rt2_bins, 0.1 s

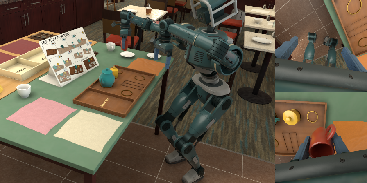R 428 -374 198, 0 1 -100, -51 -86 -1, 50. L 407 83 260, 0 0 -100, 0 -100 0, 110. Base. Camera 1147 1186 810, -42 -76 -49, -89 44 8

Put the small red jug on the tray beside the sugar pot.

0 128 128 128 128 128 128 150 128 128 128 128 128 128 0 129 128 128
